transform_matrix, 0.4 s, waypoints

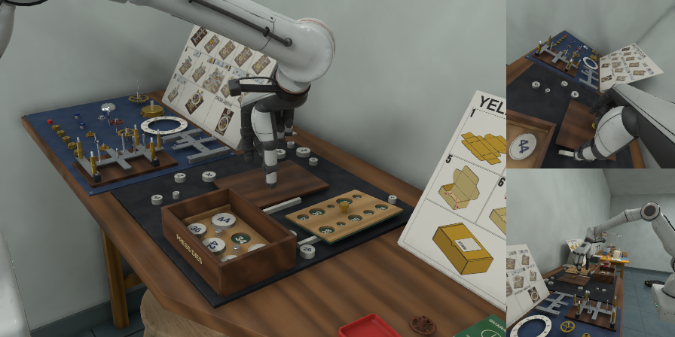R 654 51 92, 0 0 -100, 17 99 0, 66, tips 20 13 180, 25 122 182, 7 78 154, -14 58 94, -31 56 85. Base. Camera 178 -754 555, 44 78 -45, 87 -49 1
matrix: -0.986 0.167 0.000 0.654 0.167 0.986 0.001 0.051 0.000 0.001 -1.000 0.092; gripper: 0.066; thumb: 0.020 0.013 0.180; index: 0.025 0.122 0.182; middle: 0.007 0.078 0.154; ring: -0.014 0.058 0.094; little: -0.031 0.056 0.085
base: 0.000 0.000 0.000

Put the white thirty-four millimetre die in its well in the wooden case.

gripper: 0.136; thumb: 0.021 -0.015 0.175; index: 0.034 0.148 0.177; middle: 0.009 0.149 0.177; ring: -0.014 0.058 0.093; little: -0.030 0.056 0.085
